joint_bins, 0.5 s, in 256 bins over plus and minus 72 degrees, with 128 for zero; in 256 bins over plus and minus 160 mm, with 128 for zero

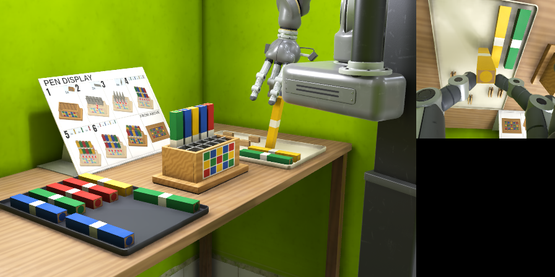R joints 55 34 39 117 -35 40 -127, 530 -153 194, 10 9 -99, -43 90 4, 24, tips 0 -25 176, 30 105 171, 0 22 178, -30 106 170. Torso joints 836. Base. Camera -644 863 433, 82 -53 -24, -54 -84 0

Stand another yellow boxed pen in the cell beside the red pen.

117 109 137 138 136 135 145 16 128 128 128 128 128 128 128 128 128 128 128 128 128 128 128 128
